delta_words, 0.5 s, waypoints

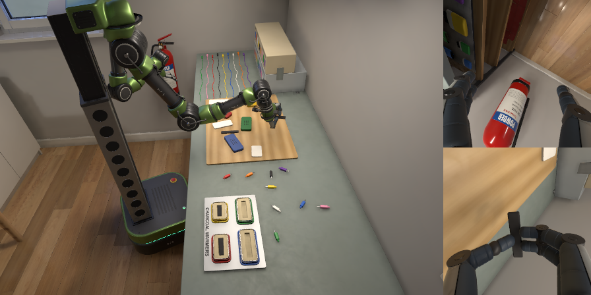R 229 845 1155, 48 67 57, 20 -71 67, 6, tips 0 -12 129, 12 12 131, -12 12 131. L -429 948 1725, 18 88 45, -89 33 -30, 126, tips 0 75 145, 12 -74 147, -12 -74 147. Base. Camera 1813, -4 67 75, 100 6 0

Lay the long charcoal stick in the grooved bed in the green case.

R right 12 near 180 tipaway 19 cw 62 tipleft 9 close 6t500513491i500489494m500489494 L right 0 B500500500
